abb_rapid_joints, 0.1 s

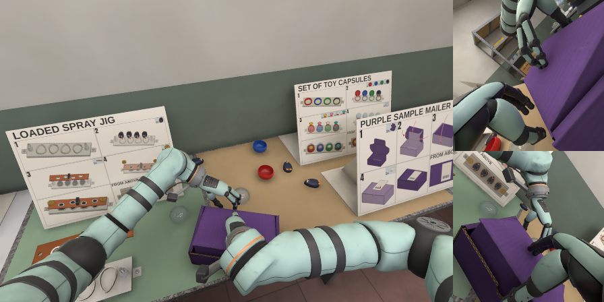R joints 65 23 -79 121 60 -119 131, 363 41 897, 7 1 -100, 97 23 7, 81, tips 13 -7 104, 18 86 105, 3 87 105. L joints 39 24 -21 76 116 -94 -44, 484 74 858, -3 -34 -94, 9 93 -35, 33, tips 13 -17 105, 18 -62 105, 3 -62 105. Torso joints 273. Base. Camera 129 14 1407, 73 12 -67, 15 -99 -1
T_ROB_R: MoveAbsJ [65.1,23.3,-78.8,121.1,60.4,-119.1,130.7], vmax, fine, tool0;
T_ROB_R: g_MoveTo 80.6;
T_ROB_R: Set_thumb [12.9,-6.7,104.3];
T_ROB_R: Set_index [18.0,86.1,105.2];
T_ROB_R: Set_middle [3.3,87.3,105.2];
T_ROB_L: MoveAbsJ [38.8,23.9,-21.4,75.6,116.0,-94.3,-44.1], vmax, fine, tool0;
T_ROB_L: g_MoveTo 32.8;
T_ROB_L: Set_thumb [12.6,-16.6,104.7];
T_ROB_L: Set_index [17.7,-61.9,105.2];
T_ROB_L: Set_middle [3.3,-62.0,105.2];
Set_torso [272.9];
Set_base [0.0,0.0,0.0];

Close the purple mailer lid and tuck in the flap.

T_ROB_R: MoveAbsJ [65.3,22.8,-78.5,122.6,63.2,-122.2,133.0], vmax, fine, tool0;
T_ROB_R: g_MoveTo 76.2;
T_ROB_R: Set_thumb [13.2,-6.8,104.3];
T_ROB_R: Set_index [18.0,81.1,106.2];
T_ROB_R: Set_middle [3.3,83.0,106.0];
T_ROB_L: MoveAbsJ [38.8,24.0,-21.4,75.8,116.0,-94.3,-44.0], vmax, fine, tool0;
T_ROB_L: g_MoveTo 32.6;
T_ROB_L: Set_thumb [12.5,-16.7,104.7];
T_ROB_L: Set_index [17.6,-61.8,105.3];
T_ROB_L: Set_middle [3.3,-61.9,105.3];
Set_base [-0.1,0.2,0.0];
